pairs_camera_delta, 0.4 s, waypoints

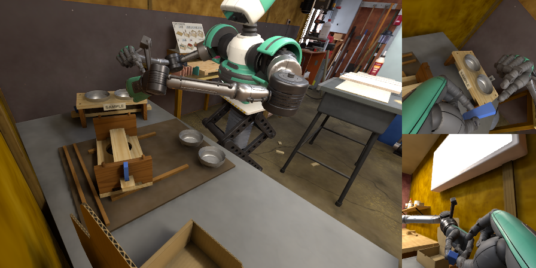R -227 -249 730, 54 77 -34, -17 -29 -94, 19, tips 15 23 125, 15 70 126, 7 43 74, -10 40 66, -22 39 60. L -196 -176 699, 10 -21 97, 98 -17 -13, 3, tips 16 -33 124, 16 -59 126, 6 -44 67, -10 -41 59, -21 -41 53. Base. Camera 502, 11 -84 -53

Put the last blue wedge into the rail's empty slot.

R: position x=+10 y=+14 z=-1 rotation rx=-2.2 ry=-1.0 rz=+1.8 grip=-1 thumb thumb_x=+1 thumb_y=+0 thumb_z=+0 index index_x=+0 index_y=+0 index_z=+0 middle middle_x=+0 middle_y=+0 middle_z=+0 ring ring_x=+0 ring_y=+1 ring_z=-1 little little_x=+0 little_y=+0 little_z=+0 | L: position x=+0 y=+0 z=+0 grip=-3 thumb thumb_x=+1 thumb_y=-5 thumb_z=-2 index index_x=+1 index_y=+6 index_z=-2 middle middle_x=+0 middle_y=+0 middle_z=+0 ring ring_x=+0 ring_y=+0 ring_z=+0 little little_x=+0 little_y=+0 little_z=+0 | base forward=+0 left=+0 turn_left=+0.0
